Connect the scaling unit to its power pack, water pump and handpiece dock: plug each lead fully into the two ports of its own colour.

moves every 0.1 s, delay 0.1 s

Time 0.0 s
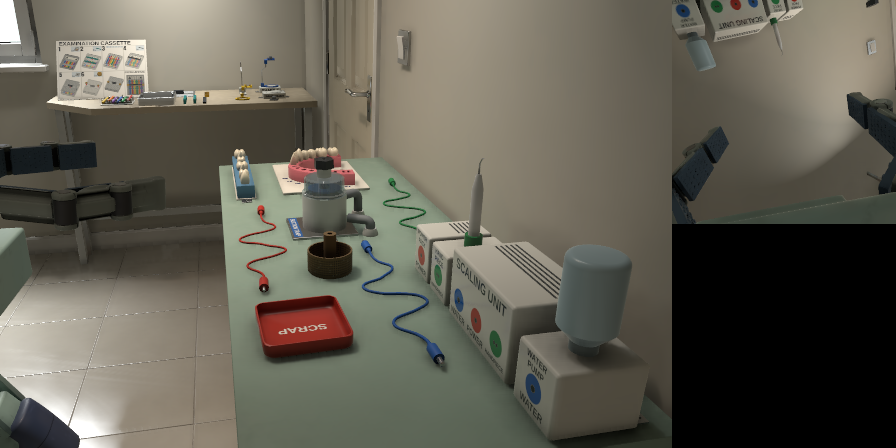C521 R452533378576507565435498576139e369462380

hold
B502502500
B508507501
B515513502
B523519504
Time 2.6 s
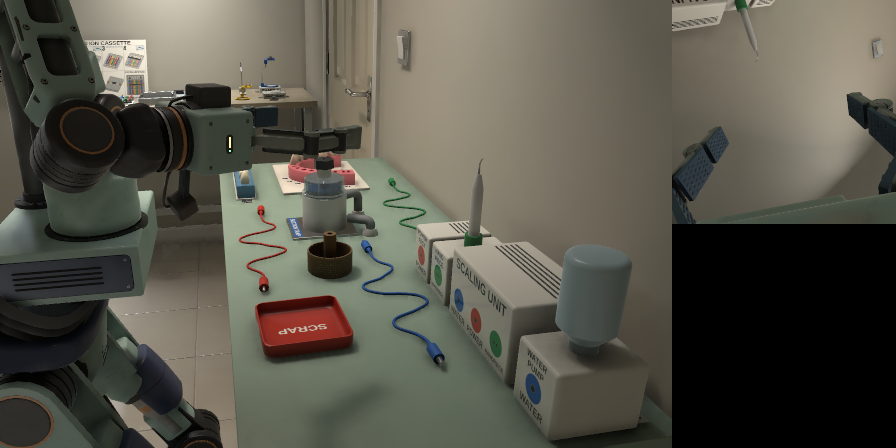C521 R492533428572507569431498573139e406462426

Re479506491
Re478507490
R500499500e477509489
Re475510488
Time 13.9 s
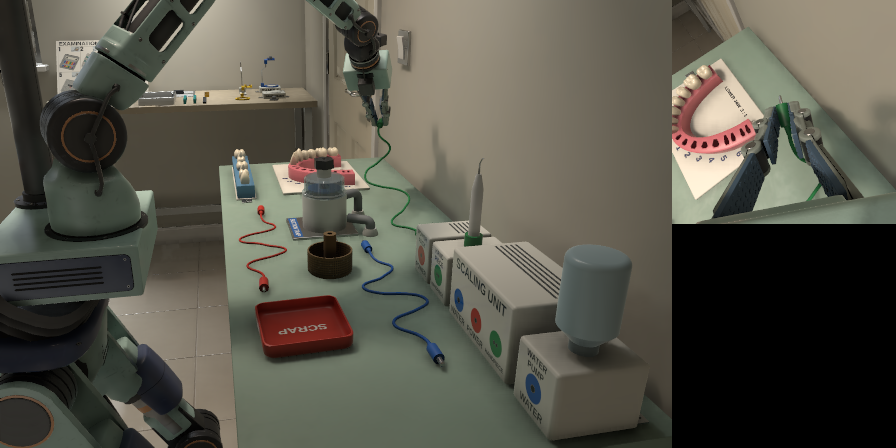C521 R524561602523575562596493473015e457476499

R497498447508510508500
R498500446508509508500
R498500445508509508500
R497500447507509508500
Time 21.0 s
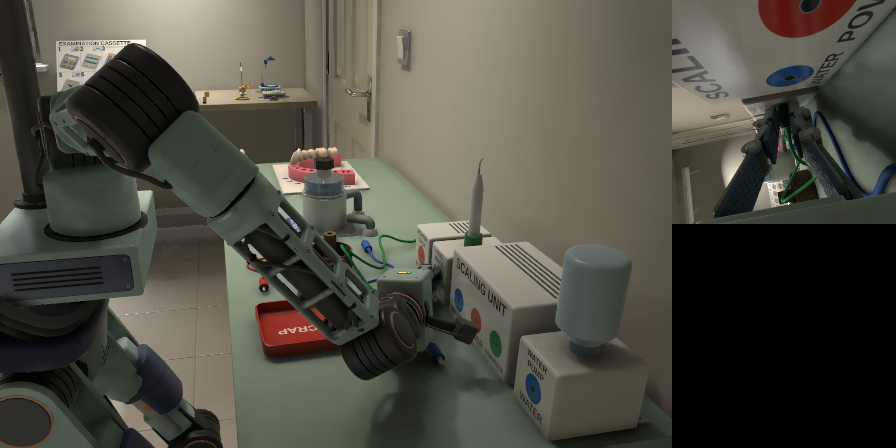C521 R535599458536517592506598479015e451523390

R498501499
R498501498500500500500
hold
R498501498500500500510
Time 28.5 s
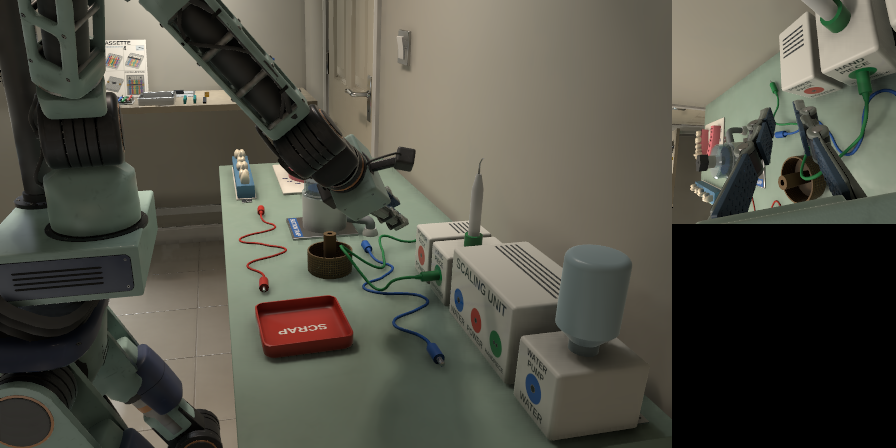C521 R522577474544556570531563429027e431474413

R498497539482495494500
R501499538482495494500
R504503535482495495500
R508506529484496496500
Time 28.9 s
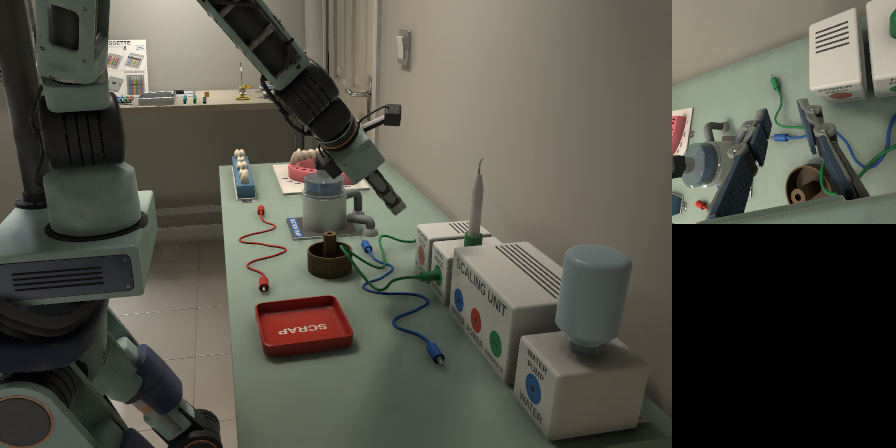C521 R521576494547571553542535416037e432465429

R511508523487496497500
R511510519488496498500
R511510517489497498500
R511509515491497498500
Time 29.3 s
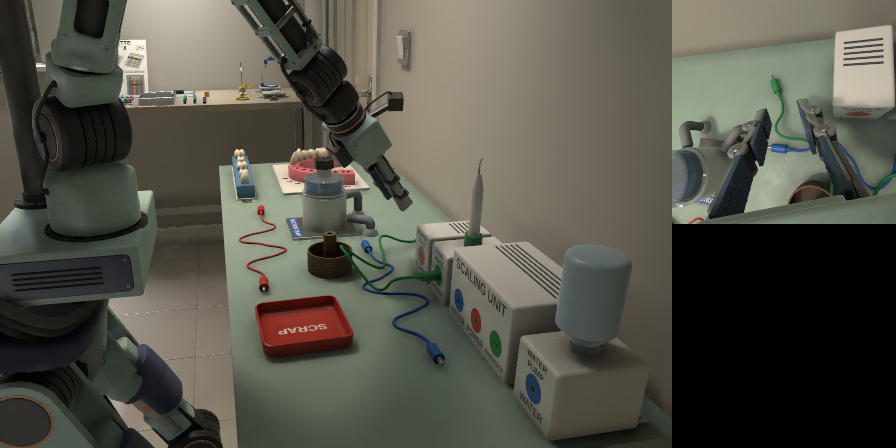C521 R526579505547579540549514414037e439461448

R511509512491497498500
R510510512491497498500
R510509513491497498500e507503537
R511509512491498499500e505504539
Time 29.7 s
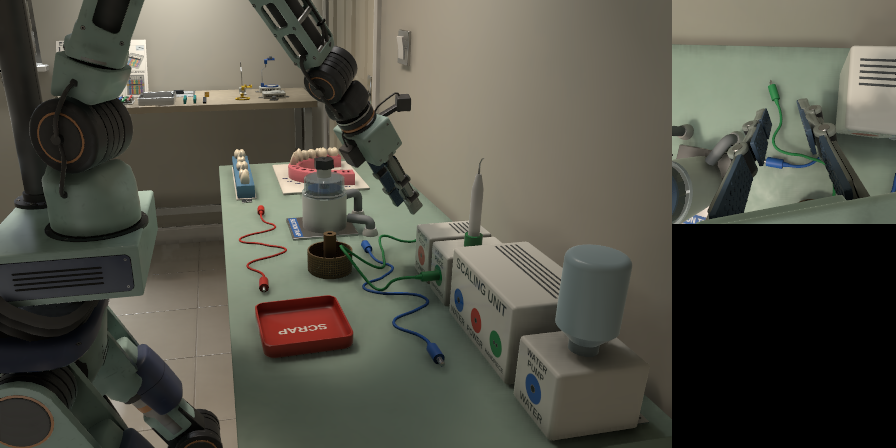C521 R531583511548582531553501415037e443461464

R510509512491498499500e504505541
R510510512490497499500e503507541
R512511514489496498500
R515512517488496498500
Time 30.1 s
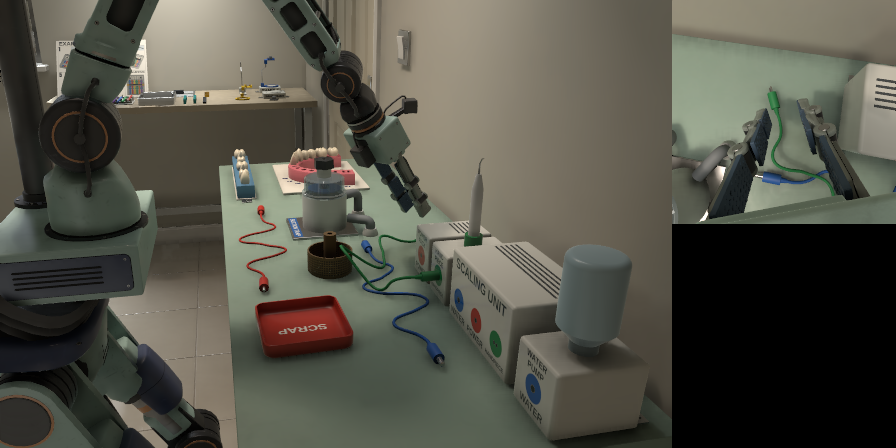C521 R535587516548585522556489418037e446463481

R513510515489497499500
R509507510492498499500
R504503504
R501501501
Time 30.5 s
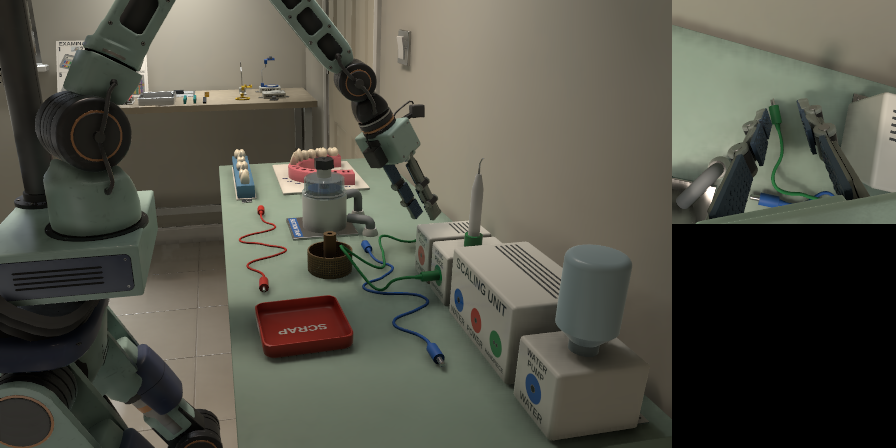C521 R541591523548587512560477423037e446469499

hold
hold
R499505502
R498509503500501499493
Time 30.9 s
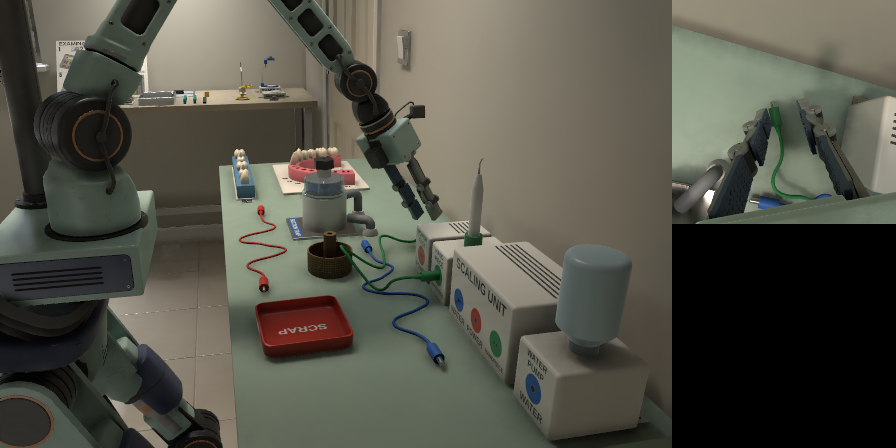C521 R541591523549587511560476424037e446470500

R497514503499502499500
R496517503499502500500
R497517502500502500500
R499515500
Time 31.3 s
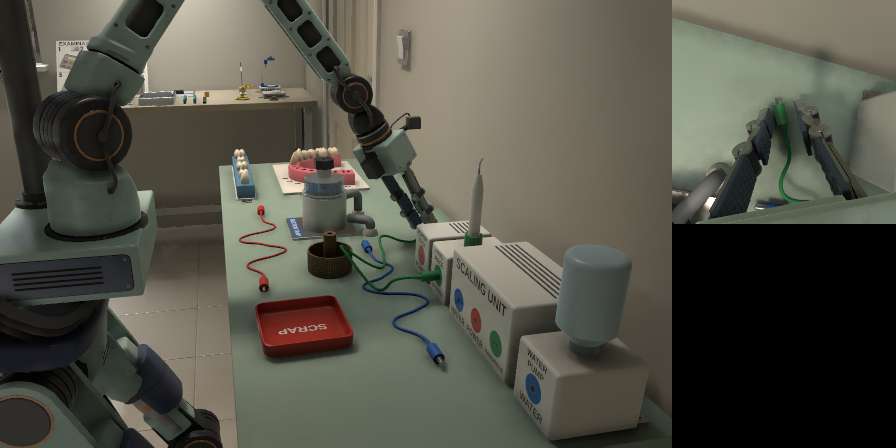C521 R540598524550586509558475422030e447472504

R499514499
R499513499
R499510500
R501509499500500500471
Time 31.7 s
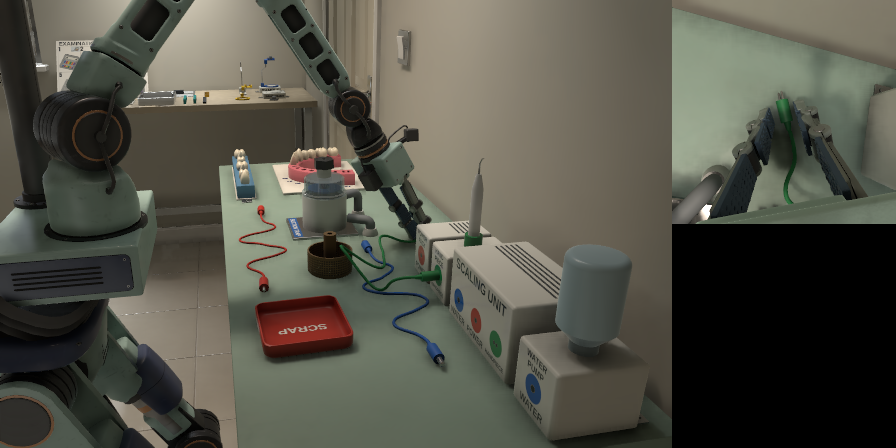C521 R539602525550586509557475422030e451475505

hold
hold
hold
hold
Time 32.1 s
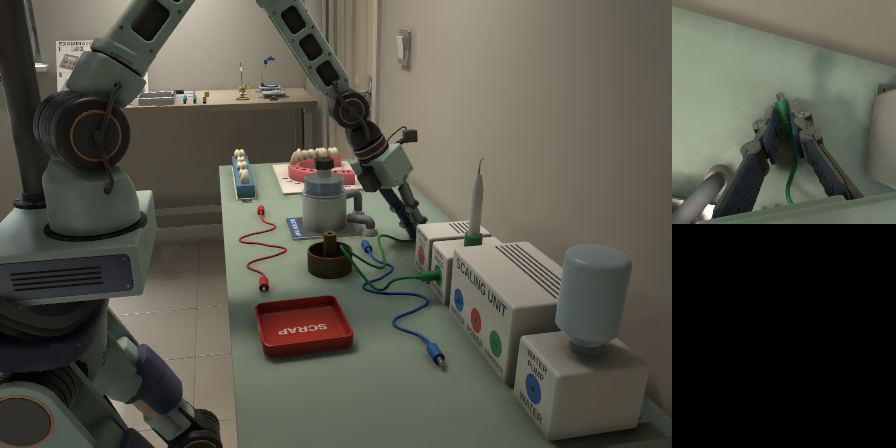C521 R539603525550586511558476422016e451475504

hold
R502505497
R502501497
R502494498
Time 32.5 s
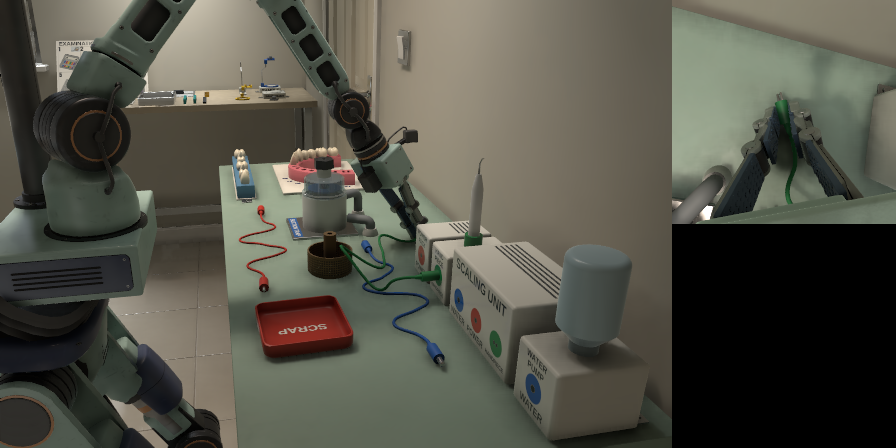C521 R539603525550586510557476422015e451475504

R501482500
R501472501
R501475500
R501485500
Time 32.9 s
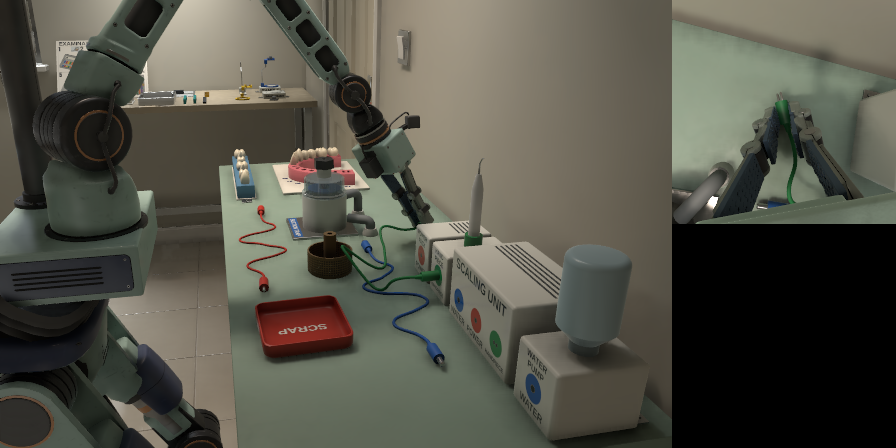C521 R540595524550586510557476422016e447472504

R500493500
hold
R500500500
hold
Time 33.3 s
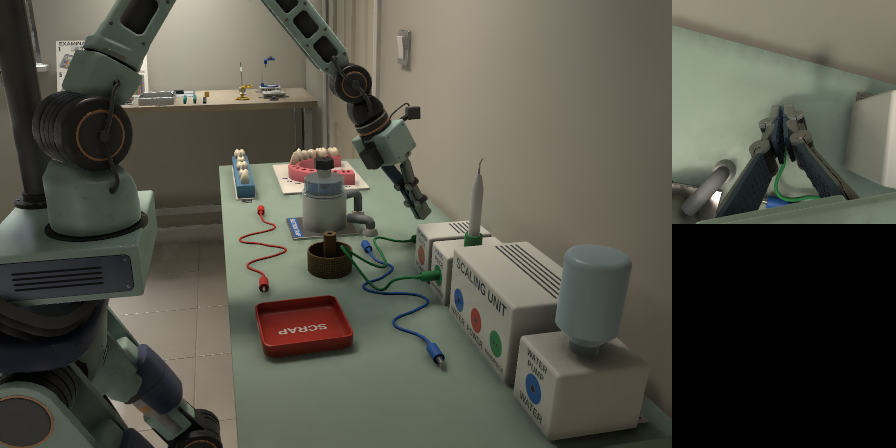C521 R539592525550586510557475422000e444470503

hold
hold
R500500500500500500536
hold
